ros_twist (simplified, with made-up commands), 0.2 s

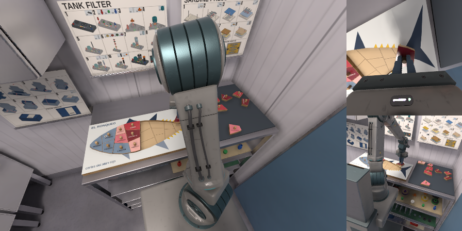R 446 -50 94, 0 -1 -100, -32 -95 1, 12. Base. Head -17 49. Camera -2 127 641, 63 -19 -75, -29 -96 0

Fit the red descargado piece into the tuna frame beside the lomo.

twist: {linear: {x: 0.070, y: 0.278, z: 0.003}, angular: {x: 0.01, y: -0.01, z: 0.74}}
gripper: {position: 0.000}
cmd_vel: {linear: {x: 0.000, y: 0.000}, angular: {z: 0.00}}
head: {pan: 0.00, tilt: 0.00}
